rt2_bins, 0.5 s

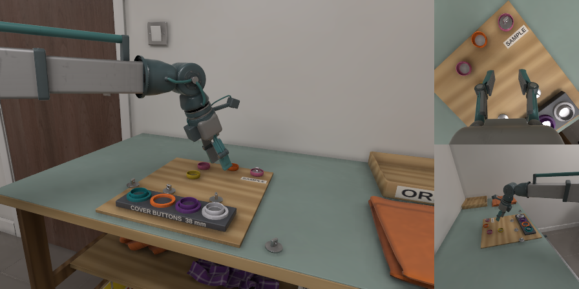R 551 652 73, 27 33 -90, 78 -62 0, 48. Camera 768 -1 320, -31 91 -28, 94 33 3

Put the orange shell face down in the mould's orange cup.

0 131 197 119 129 128 141 128
